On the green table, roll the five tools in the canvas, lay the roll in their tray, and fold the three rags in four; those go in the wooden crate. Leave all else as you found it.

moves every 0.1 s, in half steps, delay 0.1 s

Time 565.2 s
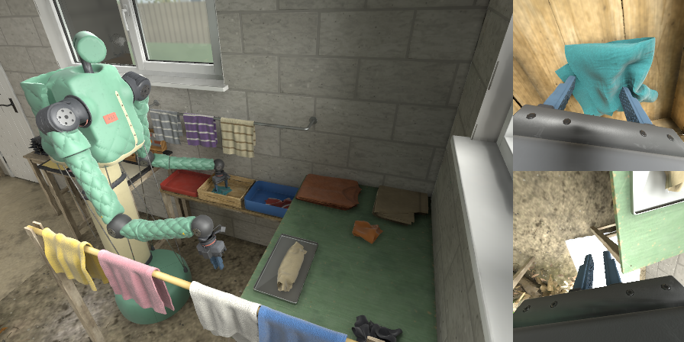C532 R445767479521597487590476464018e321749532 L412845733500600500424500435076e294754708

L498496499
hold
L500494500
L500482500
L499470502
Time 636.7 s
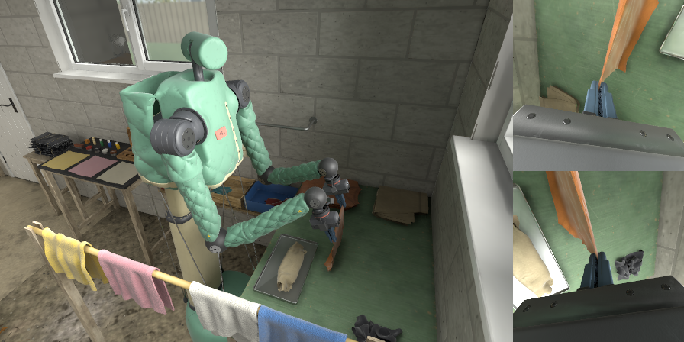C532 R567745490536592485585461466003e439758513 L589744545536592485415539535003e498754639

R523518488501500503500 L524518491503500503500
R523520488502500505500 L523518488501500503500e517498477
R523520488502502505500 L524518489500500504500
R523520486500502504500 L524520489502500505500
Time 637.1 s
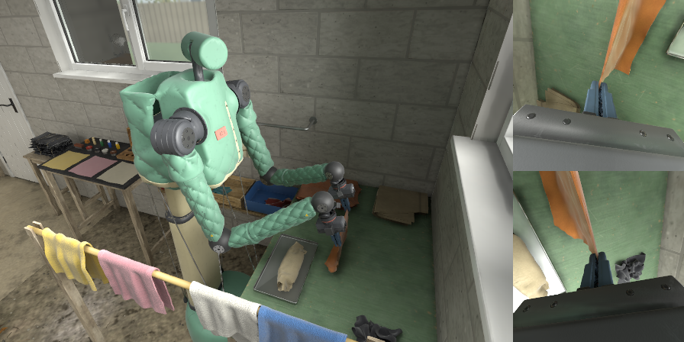C532 R572749488533594487587465465003e443758512 L595749543533593486414536535003e501754636

R526520485501500503500 L526522490
R526520485503500503500 L526520490503500503500
R525520487502500505500 L527518488503500503500
R525520487 L527518488503500503500
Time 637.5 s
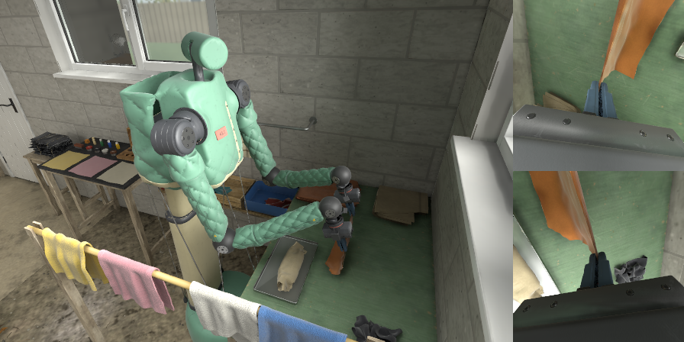C532 R578754486530595488588468464003e448757510 L600754541530595487412532536003e504753633

R523520486500500504500 L524520489503500503500
R518516488 L519514491501500503500
R509504493502500501500 L511506496
hold
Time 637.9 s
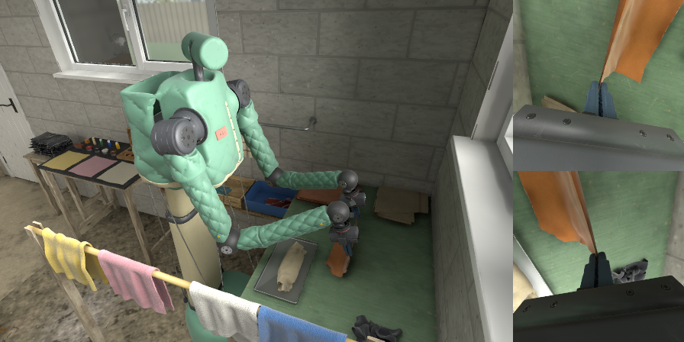C532 R583758484527596488588470464003e453755508 L605758539527596488412530536003e508752630

R498496499500500500500
hold
hold
R508506492 L509506495501500503500
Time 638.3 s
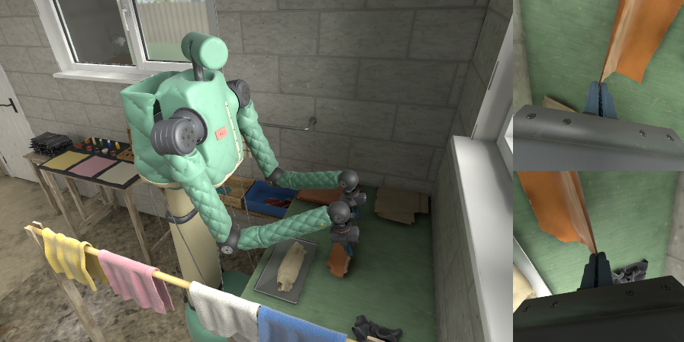C532 R583758484527596489589471464003e453755508 L605758539527595488412530536003e509752630

R517514490501500503500e527492498 L517514490503500503500
R523518488502500505500 L524516489503500503500
R523516488 L524516491503500503500
R521516487501500503500 L522514490
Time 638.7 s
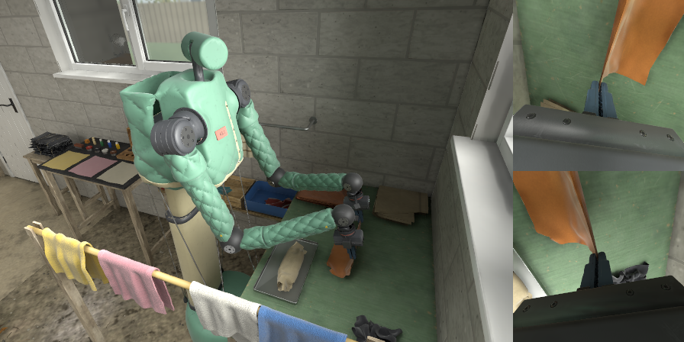C532 R588762482525596490589473464003e457754507 L610762537524596489411527537003e512751627

R518514488501500503500 L519514491501500503500e517494475
R518514488500500504500 L519514491501500503500
R518514488500500504500 L520514489503500503500
R521514487501500503500 L522514490503498503500
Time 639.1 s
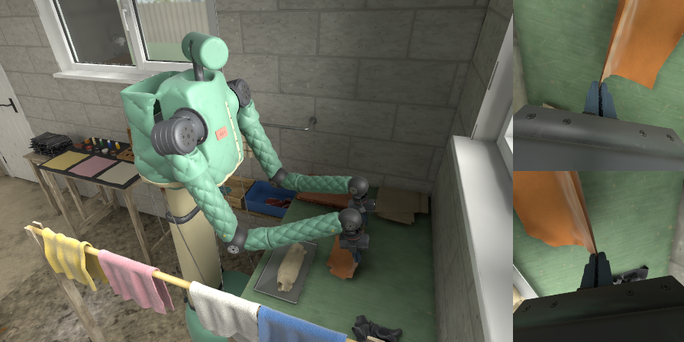C532 R592766480522597491590476464003e462752506 L615766535522597490410524537003e515750623

R523516488503500503500 L524512491
R523512488 L524512491501500503500
R523510488501500503500 L524512491503500503500
R523512486501500503500 L524512489
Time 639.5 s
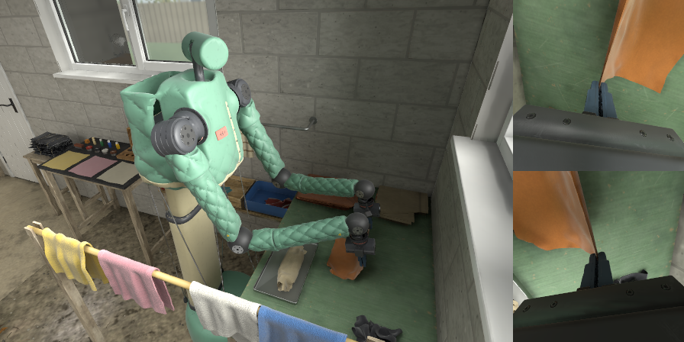C532 R597769478520598492590478463003e465751504 L619769533520598491410522537003e518749621

R528512486 L528512486502500501500
R531512483499500502500 L532510486
R533514484e545478491 L535510485499500502500
R536512483499500502500 L536512483
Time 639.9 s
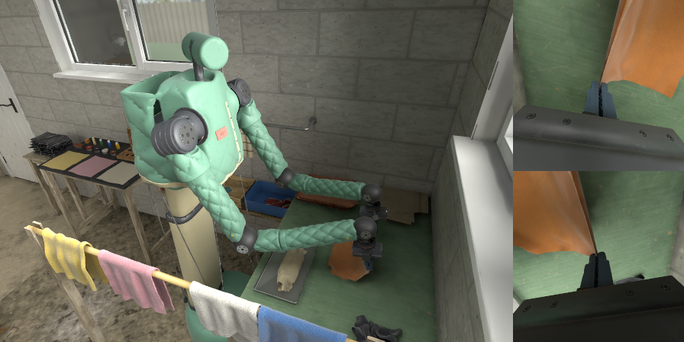C532 R605773475518598492591480463003e473748502 L627772530518598492409520537003e524746616

R536512483 L536510483502500501500
R536510483502500501500 L535510485
R530508485 L532508486502500501500
R526506485 L526508490
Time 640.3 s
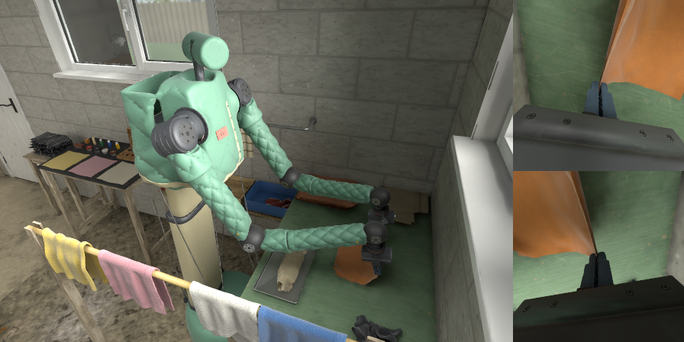C532 R612776472517598493591481463003e480744499 L635776527517598493409518537003e529742611

R521504487499502502500 L522504490e524484469
R515502491 L514502493500500500500
R509498495 L509500495
R498496499502500501500 L500492500501500503500
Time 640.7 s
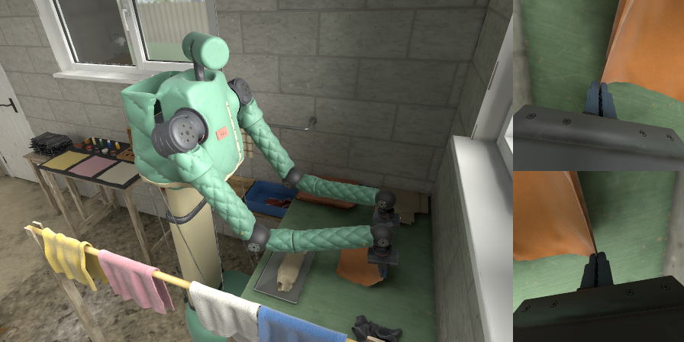C532 R616777470516598493591482462003e483742498 L639777525517598493409518537003e531741609

R488488503501500503500 L488488503
R477482508501500503500 L477482508503500503500
R467476510501500503500 L468476513
R460470513501500503500 L461468516501500503500
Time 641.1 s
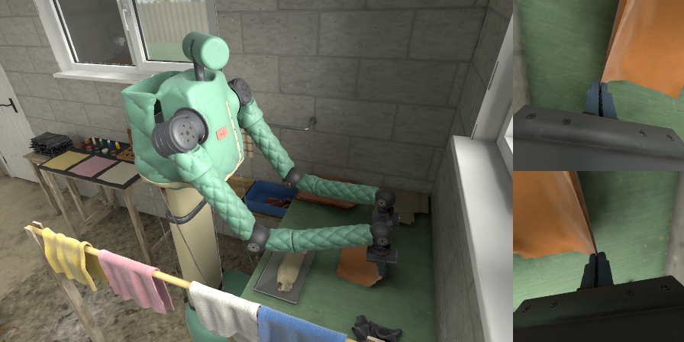C532 R613774472515599494591484462003e482743499 L635774527514599494408516537003e531741610

R460468513501500503500 L458470517501500503500
R470480509 L471480512
R486492503 L488490503
hold
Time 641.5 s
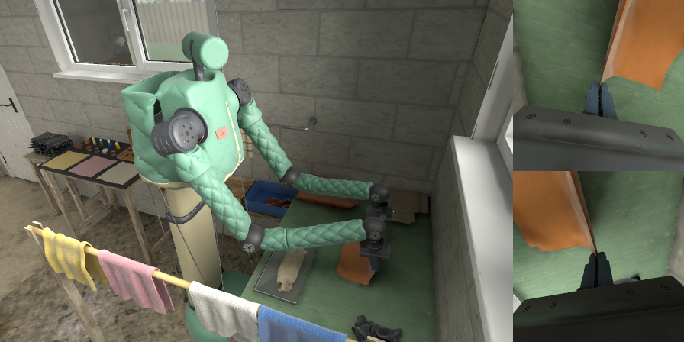C532 R607770474514599495591485462003e478745500 L630770529513599494408515537003e528743613

hold
hold
R509506495 L509506495
R521516492 L520516493
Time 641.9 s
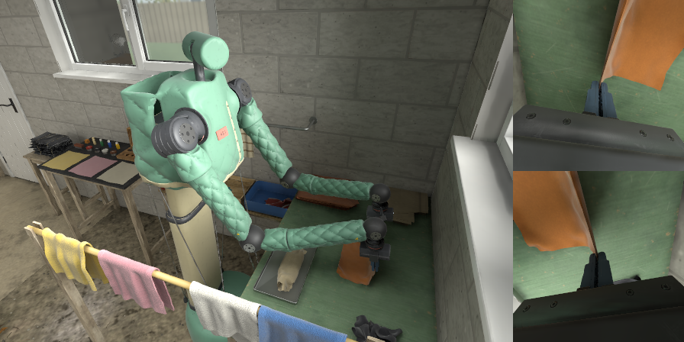C532 R608771474513599495591486462003e479745500 L631771529513599494408514537003e529743612

R527522488e536480492 L528522490501500498500
R527522488498500499500e534482493 L529520488
R530518487499500497500e534480491 L529518488499500497500
R528512486 L527512488
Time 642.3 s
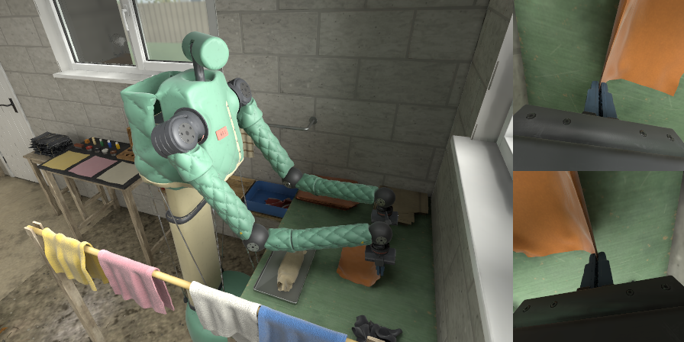C532 R614776472514599494591485462003e483743499 L636775527513599494408515537003e531741610

R528508486 L530508487
R530506485 L532504486
R536504483 L535504485
R536506483499500502500 L538502484502500501500
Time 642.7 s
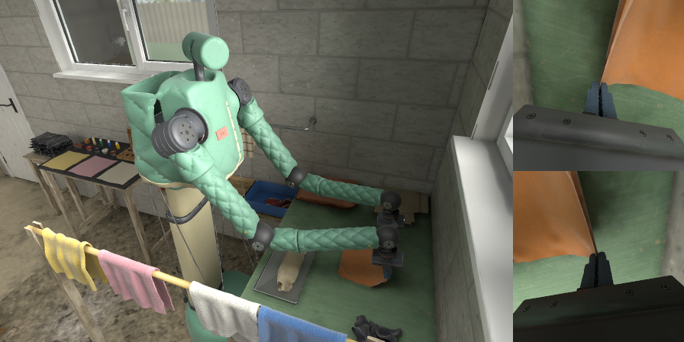C532 R621778469514599494591485462003e488739497 L643778524514599494408515537003e535738606

R533502484 L534504486
R530502487 L532500487
R522500490 L522500490
R512498492502500501500 L512496492
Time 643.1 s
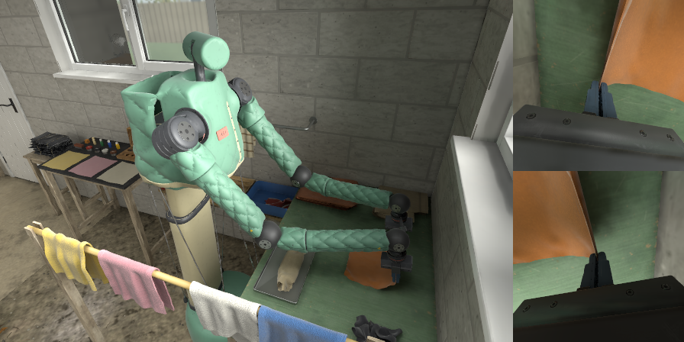C532 R628780466513599494592486462003e495734494 L651779521513599494408514537003e541734602

R502492494 L501494498502500501500
R494490499 L493488501
R486484503 L488482503
R481480505499500502500 L482480507
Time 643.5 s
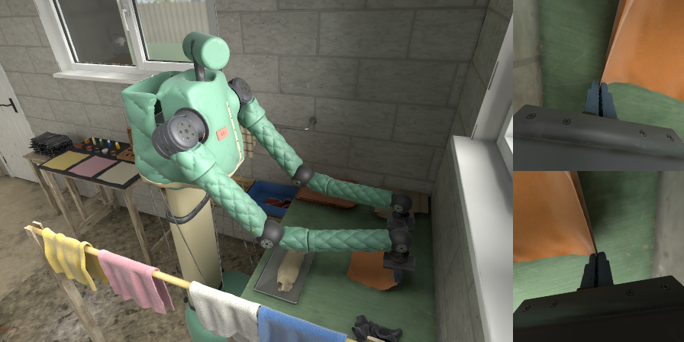C532 R628778466513599495592486462003e496733494 L651778521513599495408514537003e542733601

R475476509 L475474509501500503500e496502494
R469470511 L468470513
R460466513 L461468514
R457466514501500503500 L458466517
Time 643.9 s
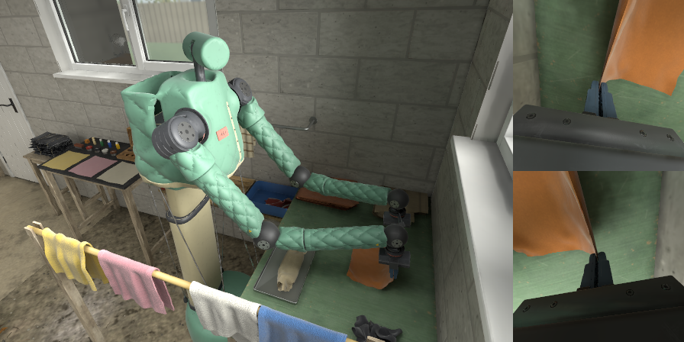C532 R622773468512599495592487462003e492737495 L645773523512599495408513537003e539736603

R470478509 L471478512
hold
hold
hold
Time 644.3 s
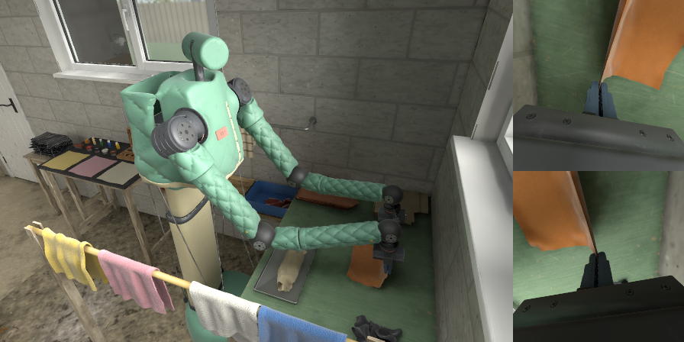C532 R619770470511599495592488462003e490738496 L641770525512599495408513537003e537737605

L498496499
hold
R493494501499500497500 L494494504
R486492507498500495500e501500509 L488494508499500497500
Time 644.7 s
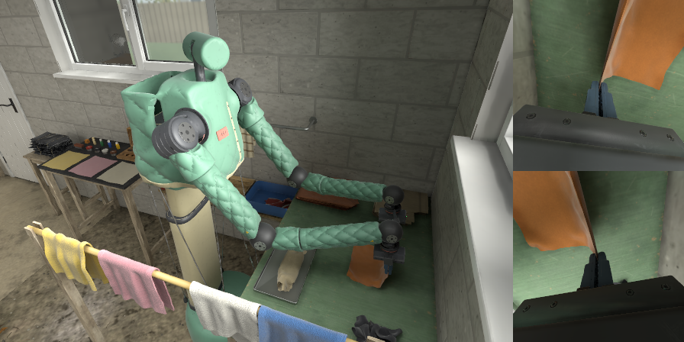C532 R619770470512599495592487462003e489738496 L642770525512599495408513537003e537737606

R482494512498500495500 L481492514498500495500
R479494513497500492500 L478494517497500492500
R477496512497500492500 L477494514497500492500
R476496509497500492500 L476496511497500492500
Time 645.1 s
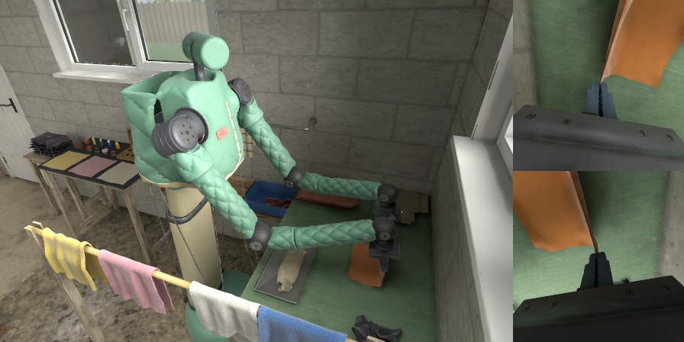C532 R615770473517598493591482463003e484742499 L638769528516598493409518537003e532741611

R475498507496500494500 L476496509499500493500
R473500508497500492500 L476500509498500490500
R475500509497500492500 L476500509498500490500
R472502510495500491500 L474502510498500490500
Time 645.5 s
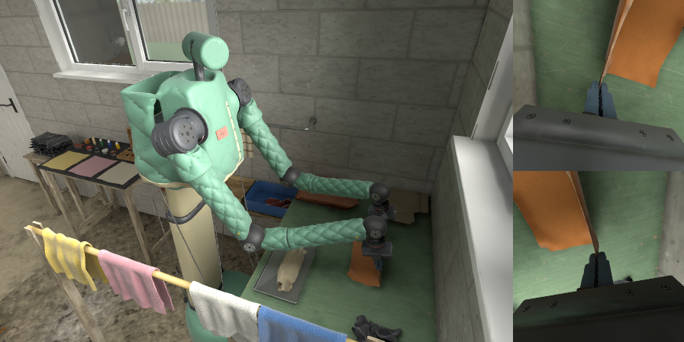C532 R611770474522597491590476463003e477746501 L633770530522597491410524537003e527744615

R472502510495500491500 L472502510498500490500
R470504509498500490500 L472504510498500490500
R473504508498500490500 L472504510497500492500
R473506506495500491500 L472504510495500491500e471514512
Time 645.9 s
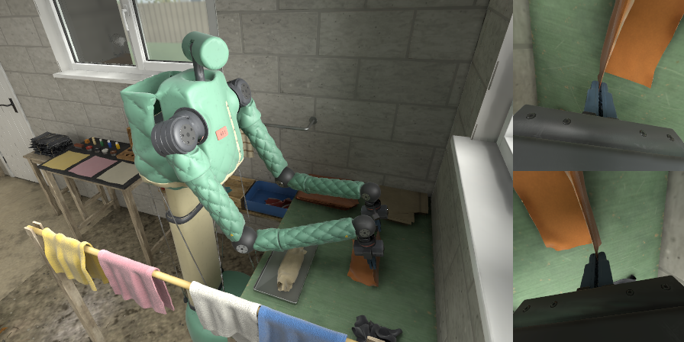C532 R606771477528595489588470464003e470749503 L628770532528595489412530536003e522746620

R473508508495500491500 L472508510496500489500
R473508508496500489500e470512513 L475510509498500490500
R473510508496500489500 L476510511498500490500
R475512509496500489500 L474512510496500489500
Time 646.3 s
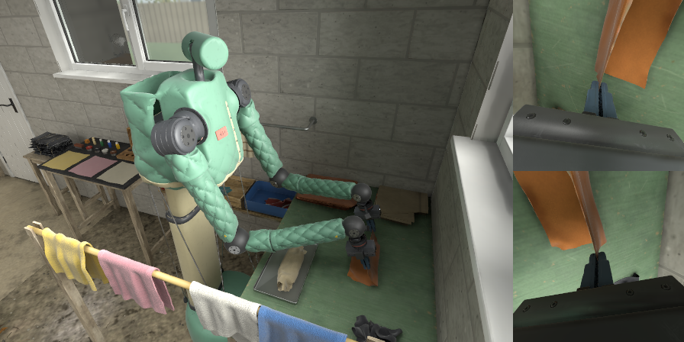C532 R600773479535593486586462465003e459753506 L623773534534593486414537535003e513750625

R475516509496500489500 L474514510496500489500
R473518506496500489500 L475518509496500489500
R476518505496500489500 L477518508496500489500
R476520505496500489500 L475520507496500489500
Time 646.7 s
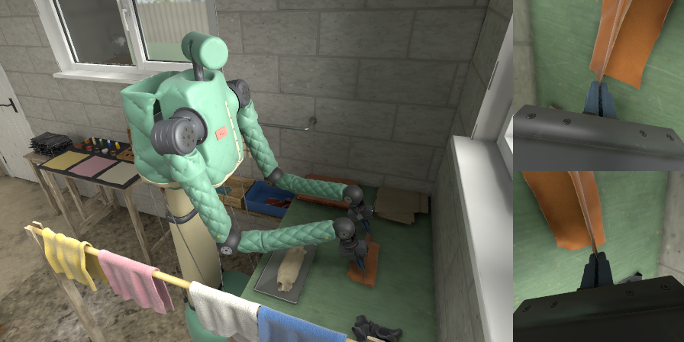C532 R596776481541590484583456466003e452755507 L618776536540590483417544534003e507752630

R480518507496500489500 L480518507498500490500
R480518507497500492500 L482518507498500490500
R482518505496500494500 L482516505497500492500
R483518504496500494500 L482518505497500492500
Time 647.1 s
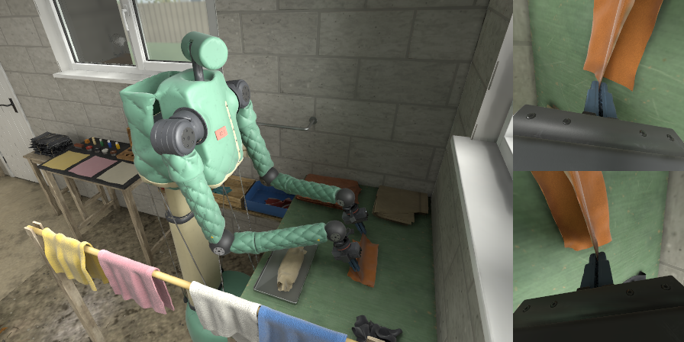C532 R592781482547586481580450468003e443758509 L614781537546586480420550533003e499754635

R483518504497502492500 L484516506499500493500
R483518504499502493500 L484518506499500493500
R485520504499500493500 L485518504497500492500
R488518502497500492500 L488518503497500492500e478506499
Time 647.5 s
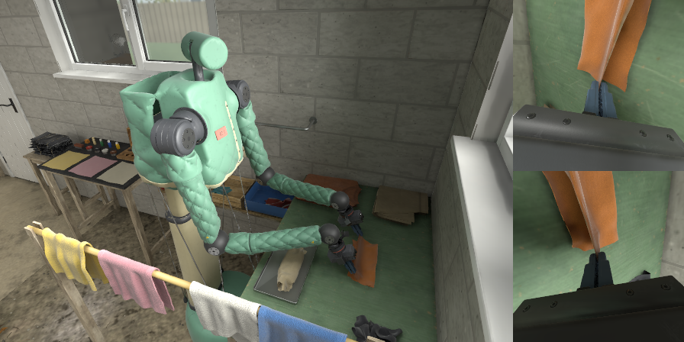C532 R589785483550584479578446468003e438759510 L612785539550584479422554532003e495755638

R488522502497500492500 L488522503499500493500
R488522502497500492500 L490522502499500493500
R490524502496500494500e486502507 L492524503497498492500
R490528502496500494500e488500508 L492526503497498492500
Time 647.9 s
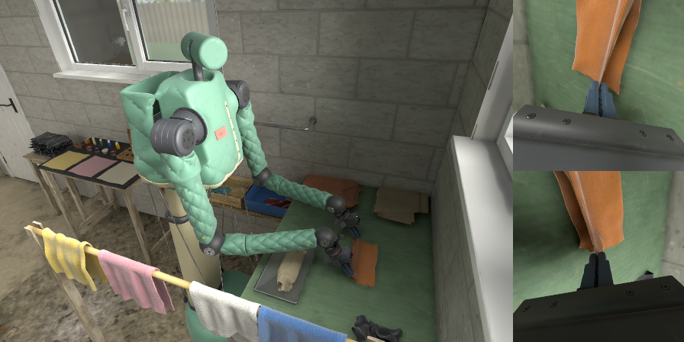C532 R587790484555581478575441469003e433759510 L610790539554581478425559531003e490756639

R493524501498500495500e491500505 L492522503498500495500
R494512499500500496500 L495512502
L497504501499500497500
L498498499
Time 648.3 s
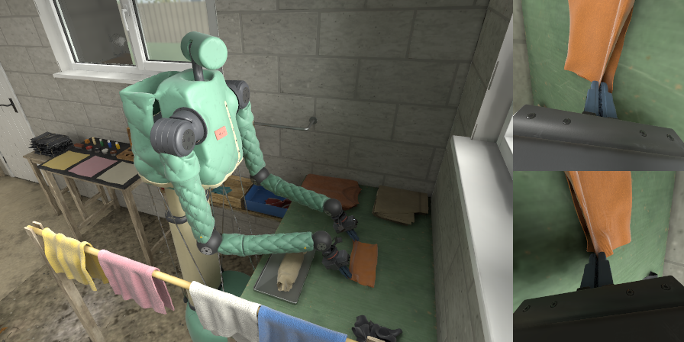C532 R586794485557579477573439470003e430760511 L609794540557579476427562530003e487756640

hold
R499498497500500500516 L498496499500500500516
hold
R496496498
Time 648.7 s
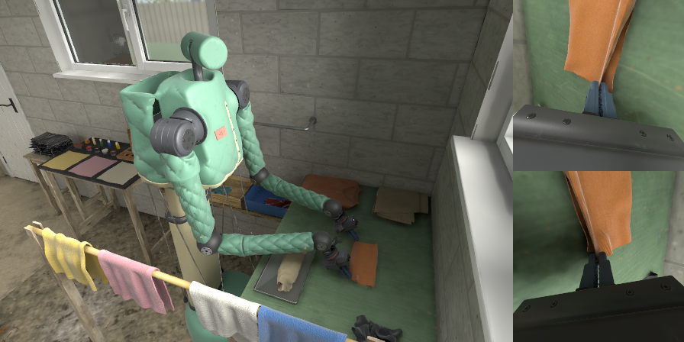C532 R586794484557579477573439470019e430760511 L609794540557579476427562530003e487756640

hold
hold
L496496498
R498496499 L496494500
R491490501 L490490502
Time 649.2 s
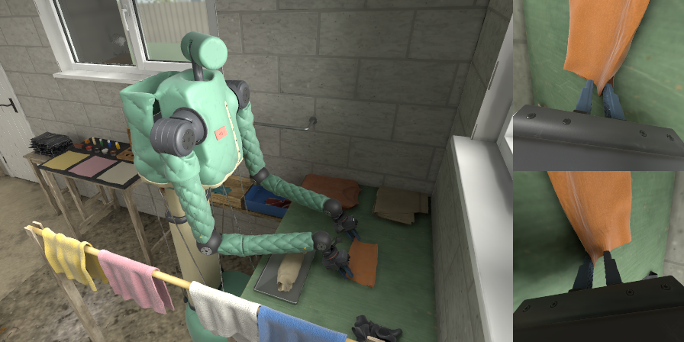C532 R586794484557579477573439470019e430760511 L609794540557579476427562529019e487756640

R483484504 L484484506
R475478507 L478478510
R471474507 L476472511
R473472508499500502500 L474470510502500501500
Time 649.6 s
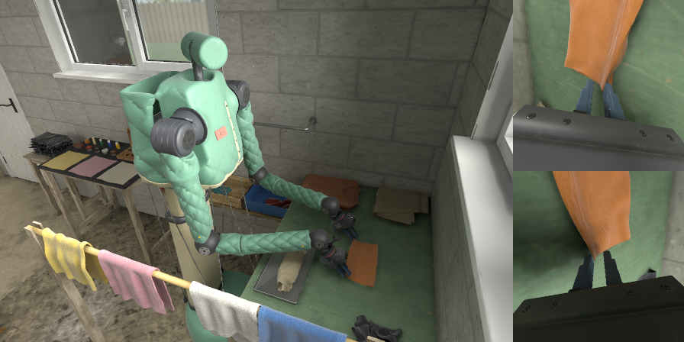C532 R583791485557579477573439470019e427760512 L606791542557579476427562530019e485756642

R477474508500500504500 L477472508503500503500
R480472507502500505500 L480474507504500506500
R481472505504500506500 L482472505503500508500
R485470504504500506500 L485468504
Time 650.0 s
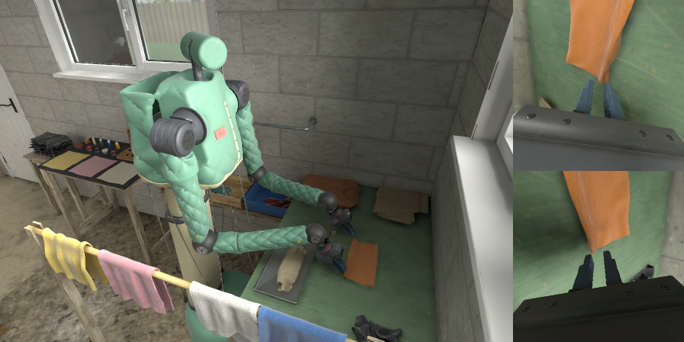C532 R578786487555581478575441470019e424760513 L601786543554581478425559531019e483756645

R488468503502500505500 L488466503502500505500
R489462495502500510500e525498502 L492464503504500511500
R489458484506500516500 L497458501506500516500
R492454468508500517500 L504454502508500517500e543498471
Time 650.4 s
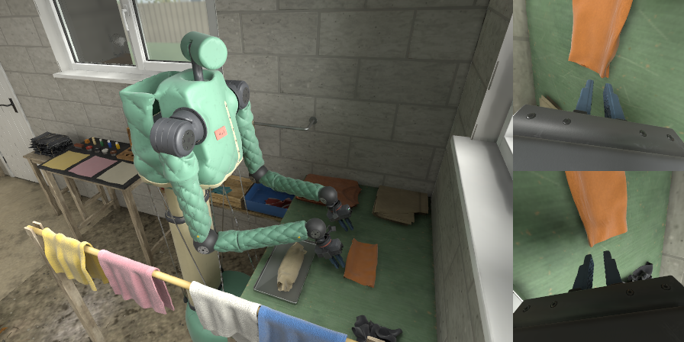C532 R576779487550584479578446468019e425760513 L600779544549584479422554532019e485756645

R492452453507500518500 L509450499507500518500
R491448440507500518500 L513446499507500518500
R494442434507500518500 L520442500508500517500
R495460452 L513458499506500511500
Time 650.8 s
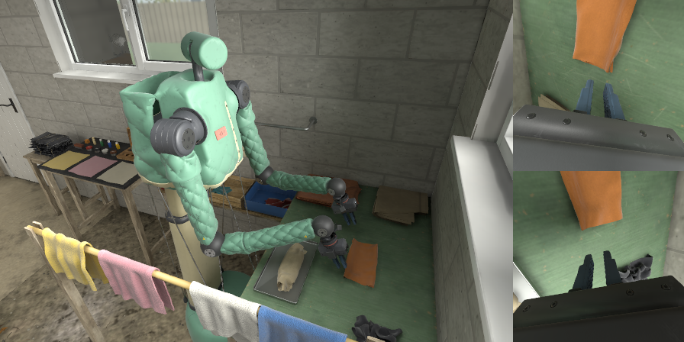C532 R575768475537592485585460466019e437759505 L603768544537592485415540535019e498754639

R496480479502500505500 L504480500
hold
hold
hold
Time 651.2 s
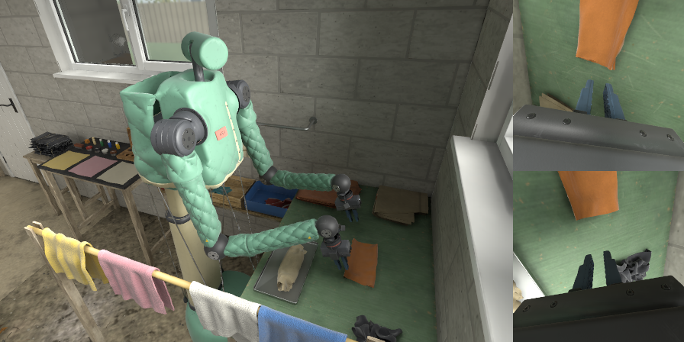C532 R575766473535593486586463465019e439759503 L604766545535593486414538535019e500754638

hold
R499500497
R499502497 L502500496
R499500497 L502498496
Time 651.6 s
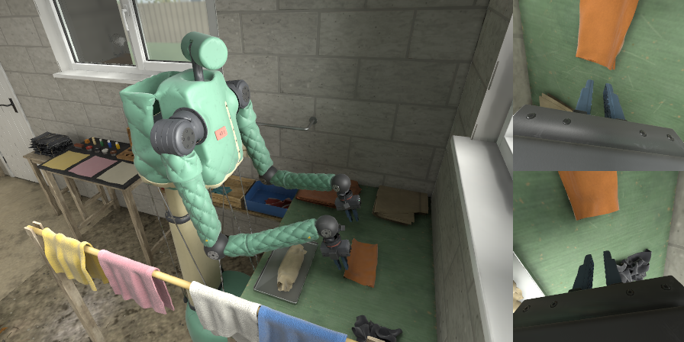C532 R575766473535593486586463465019e439759503 L604766544535593486414538535019e500754637

hold
hold
hold
R501496483500500500528e517496496 L497498481498488504528
R504494465501500503500 L498498464497476507500
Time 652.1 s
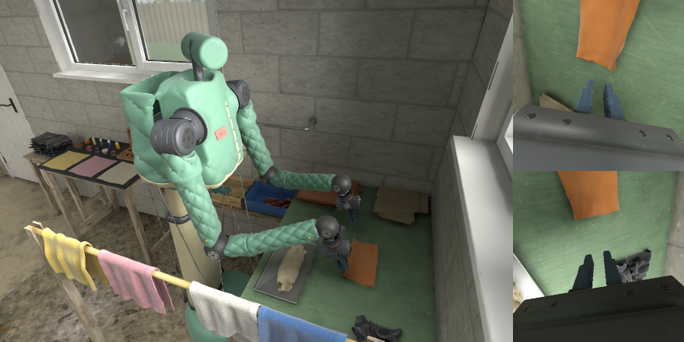C532 R575766473535593486586463465019e439759503 L604766544535593486414538535019e500754637

R506494455 L496500453496470509500
R506494455 L496502455496470509500
R505496459502500501500 L496502455496470509500
R504494460501500503500 L497502457496468509500
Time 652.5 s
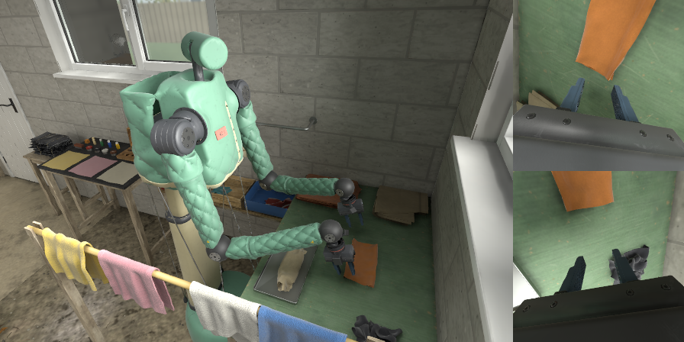C532 R577766464533593487586464465047e443758498 L604767535531595490406532515047e499755620

R504494460501500503500 L494502458496470509500e496498418
R506494461501500503500 L494504458496470509500
R503496462 L495504456496470509500
R504496460501500503500 L495506456496470509500
